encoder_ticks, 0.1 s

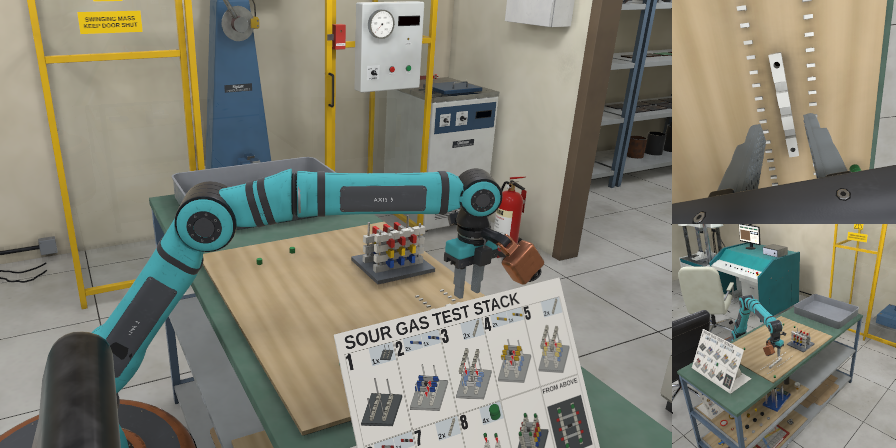R joints -25 29 61 0 90 61, 853 378 100, 0 0 -100, 58 82 0, 37. Base. Camera 1065 -829 758, -37 84 -39, 92 40 1
1758,2376,2739,2049,3076,2739,37,0,0,2048

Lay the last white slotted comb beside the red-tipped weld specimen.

1763,2377,2761,2042,3049,2767,37,0,0,2048
